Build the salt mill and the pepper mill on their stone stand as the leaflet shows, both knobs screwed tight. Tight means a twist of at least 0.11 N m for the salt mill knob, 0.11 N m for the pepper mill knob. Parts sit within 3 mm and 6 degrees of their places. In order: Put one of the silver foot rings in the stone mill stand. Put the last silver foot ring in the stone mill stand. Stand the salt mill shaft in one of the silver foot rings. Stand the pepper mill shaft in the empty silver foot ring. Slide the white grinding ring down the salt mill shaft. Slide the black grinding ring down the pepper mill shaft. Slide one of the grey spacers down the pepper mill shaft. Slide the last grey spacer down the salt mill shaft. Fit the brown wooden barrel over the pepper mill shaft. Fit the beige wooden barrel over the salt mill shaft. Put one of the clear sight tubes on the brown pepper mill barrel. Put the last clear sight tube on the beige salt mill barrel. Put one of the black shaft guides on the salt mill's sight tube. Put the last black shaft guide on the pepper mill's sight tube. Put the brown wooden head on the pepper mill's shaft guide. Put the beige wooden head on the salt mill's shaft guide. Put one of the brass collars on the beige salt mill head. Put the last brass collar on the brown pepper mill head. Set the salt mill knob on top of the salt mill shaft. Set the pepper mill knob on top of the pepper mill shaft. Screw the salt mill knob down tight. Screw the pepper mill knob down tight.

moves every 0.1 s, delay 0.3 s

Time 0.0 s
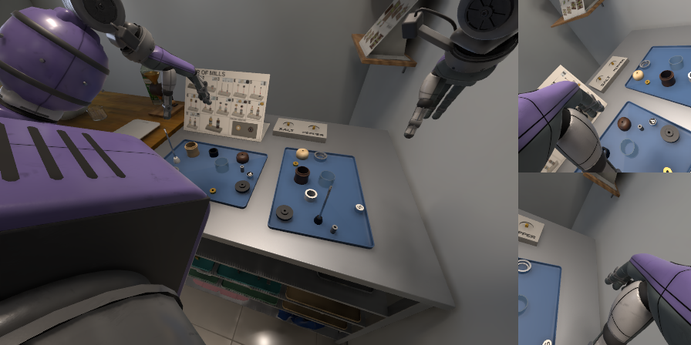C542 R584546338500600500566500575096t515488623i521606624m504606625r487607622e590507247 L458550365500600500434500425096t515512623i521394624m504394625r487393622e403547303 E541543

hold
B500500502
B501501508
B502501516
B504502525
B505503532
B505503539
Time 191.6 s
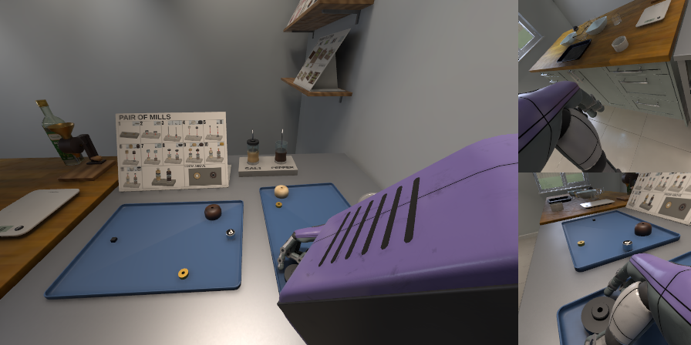C531 R524605312464576447417500556037t515511624i515583625m506543575r490541566e605574265 L378552166500600500578500438096t515512623i521394624m504394625r487393622e433561125 E448531

Rt500501500i500498500
Rt500506499i500493499m500500498r500500499
Rt501512498i501488498m500500497r500500497
Rt501514498i501486498m500500497
Rt501515498i502485498m500500497r500500497
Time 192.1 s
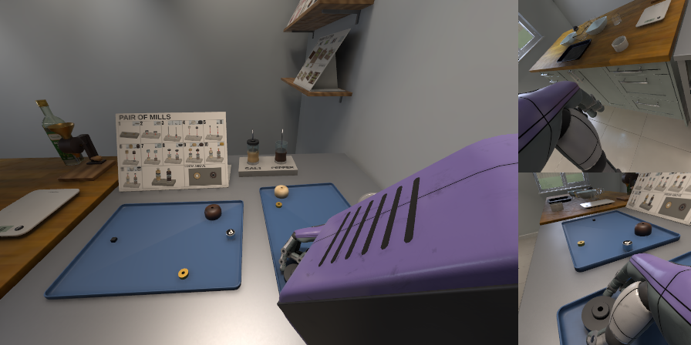C531 R524605312464576447417500556032t515514624i515579625m506543574r490541566e605574265 L378552166500600500578500438096t515512623i521394624m504394625r487393622e433561125 E448531

Rt501515498m500500497r500500497
R500499500m500500497
R500495500m500500497r500500497
R500491500
R500489501m500500497r500501497
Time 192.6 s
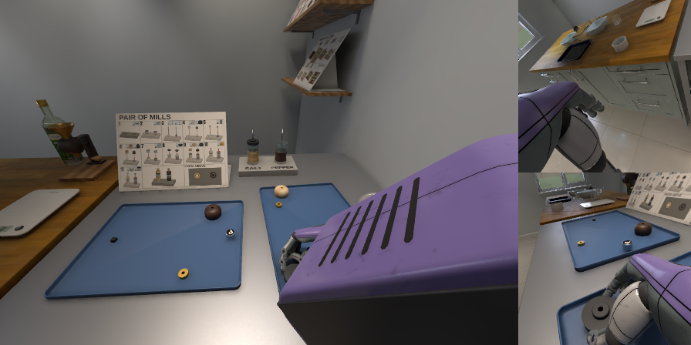C531 R524605312464576447417500556030t515515624i516577625m506544570r490541562e605574265 L378552166500600500578500438096t515512623i521394624m504394625r487393622e433561125 E448531

R501488503
R502488510499501500500m500500497r500501498
R503488520
R504487532500503500500m500501498r500501498
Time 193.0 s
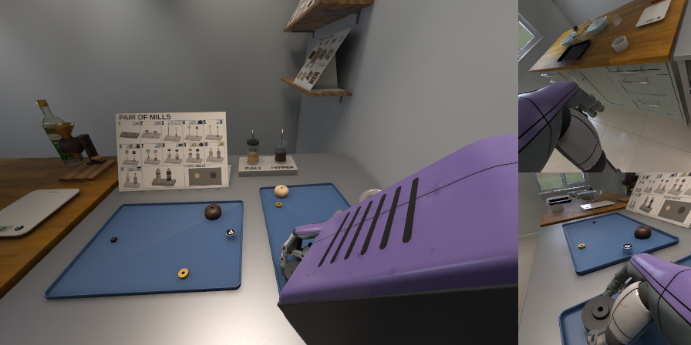C531 R524601312464577447417500556030t515515624i516577625m506544566r490541558e605573266 L378552166500600500578500438096t515512623i521394624m504394625r487393622e433561125 E448531

R505485540500505500500
R507484545500509500500
R507482548500513500500
R508483548500516500500e499490520
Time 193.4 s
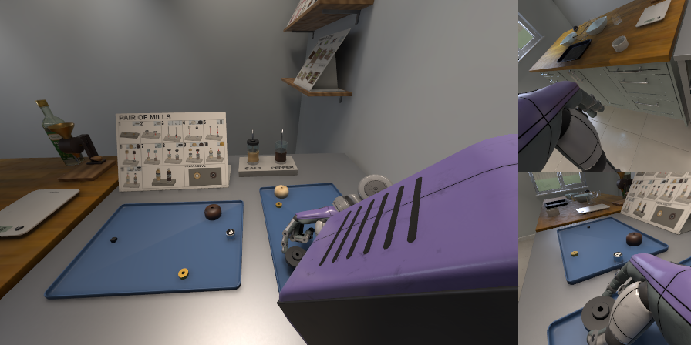C531 R525595322462576448419500559031t515515624i516577625m506544564r490542556e605571276 L378552166500600500578500438096t515512623i521394624m504394625r487393622e433561125 E448531

R507484545500518500500e500489516
R507485543501519500500
R507485541501519499500
R507485540500518499500
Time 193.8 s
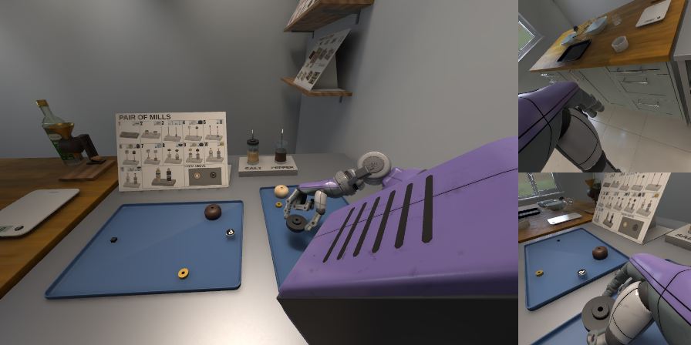C531 R528589340454576454430500571031t515515624i516577625m506545563r490543556e604568283 L378551166500600500578500438096t515512623i521394624m504394625r487393622e433561125 E448531

R507485541500519500500
R506486541501519500500
R506486540501519500500
R506485539501519500500
